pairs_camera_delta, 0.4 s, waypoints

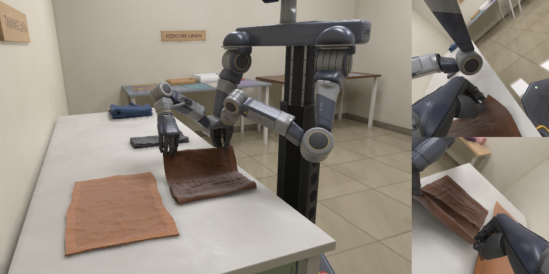R -125 56 1207, -3 95 31, 35 30 -89, 0, tips 16 37 125, 21 51 126, 4 49 125, -13 47 122, -27 49 110. L 77 36 1272, 0 94 34, 35 31 -88, 0, tips 15 -41 125, 22 -56 127, 1 -54 127, -13 -48 122, -27 -48 109. Base. Camera 1301, -3 -96 -28

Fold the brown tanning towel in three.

R: position x=+12 y=-5 z=-41 rotation rx=+3.9 ry=-0.6 rz=+1.4 thumb thumb_x=+6 thumb_y=+43 thumb_z=-25 index index_x=-3 index_y=-26 index_z=-13 middle middle_x=+1 middle_y=-13 middle_z=-7 ring ring_x=+0 ring_y=+0 ring_z=+0 little little_x=+0 little_y=+0 little_z=+0 | L: position x=+12 y=-6 z=-37 rotation rx=+5.6 ry=-0.7 rz=+1.8 thumb thumb_x=+6 thumb_y=-43 thumb_z=-26 index index_x=-3 index_y=+28 index_z=-14 middle middle_x=+4 middle_y=+17 middle_z=-9 ring ring_x=+0 ring_y=+1 ring_z=+0 little little_x=+0 little_y=+0 little_z=+0 | base forward=+0 left=+0 turn_left=+0.0
